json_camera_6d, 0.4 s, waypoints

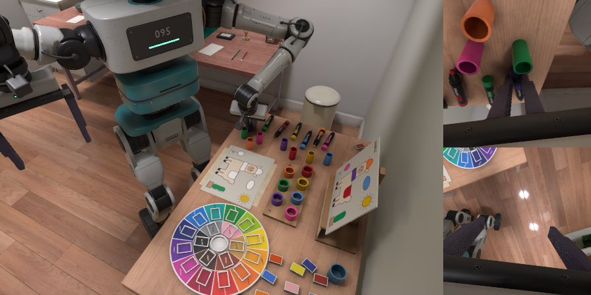R -368 3 615, 2 72 70, -81 42 -41, 128. L 122 -93 1154, 16 28 94, -96 -19 22, 19. Base. Camera 759, -2 -72 -70
{"right": {"position": [-0.368, 0.003, 0.615], "rotation": [0.585, 0.557, -0.590, -0.811, 0.422, -0.406], "gripper": 0.128}, "left": {"position": [0.122, -0.093, 1.154], "rotation": [-0.242, 0.940, -0.241, -0.956, -0.190, 0.223], "gripper": 0.019}, "base": [0.000, 0.000, 0.000]}

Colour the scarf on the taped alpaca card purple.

{"right": {"position": [-0.368, 0.003, 0.615], "rotation": [0.585, 0.557, -0.590, -0.811, 0.422, -0.406], "gripper": 0.128}, "left": {"position": [0.142, -0.088, 1.043], "rotation": [-0.422, 0.705, -0.570, -0.904, -0.287, 0.316], "gripper": 0.000}, "base": [0.000, 0.000, 0.000]}
